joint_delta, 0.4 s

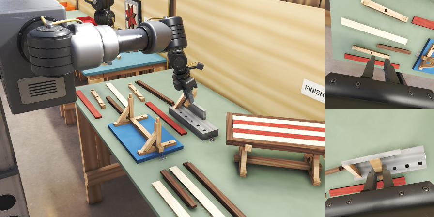R joints 88 -9 -115 55 -61 -6 -23, 659 10 116, 34 0 -94, 1 -100 0, 15. L joints 114 56 -125 120 -71 4 -29, 437 391 208, 1 0 -100, 1 -100 0, 24. Torso joints 823. Base. Camera -66 -1016 714, 44 77 -46, 87 -49 1

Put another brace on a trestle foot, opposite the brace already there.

R496518534519469490581485 L500500500500500500500500 B500500500
